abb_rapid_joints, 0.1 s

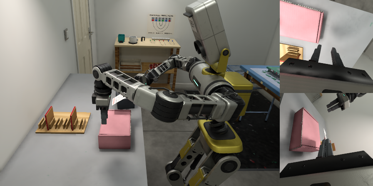R joints 33 77 -49 137 32 -11 -38, 420 -133 185, 66 73 -19, 28 1 96, 0. L joints 104 27 -94 72 -79 97 44, 531 150 200, 0 0 -100, 2 100 0, 34. Torso joints 412. Base. Camera 438 903 698, -6 -89 -45, -100 5 4
T_ROB_R: MoveAbsJ [32.6,77.4,-48.5,136.6,31.8,-11.3,-37.6], vmax, fine, tool0;
T_ROB_R: g_MoveTo 0.1;
T_ROB_L: MoveAbsJ [104.3,26.9,-93.7,71.9,-78.9,96.7,44.4], vmax, fine, tool0;
T_ROB_L: g_MoveTo 33.7;
Set_torso [411.6];
Set_base [0.0,0.0,0.0];

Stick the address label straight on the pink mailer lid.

T_ROB_R: MoveAbsJ [35.0,59.5,-48.5,134.6,28.4,-27.3,-40.8], vmax, fine, tool0;
T_ROB_R: g_MoveTo 0.0;
T_ROB_L: MoveAbsJ [103.3,20.7,-93.6,67.9,-79.2,95.8,46.4], vmax, fine, tool0;
Set_torso [413.2];
Set_base [0.1,0.1,0.0];
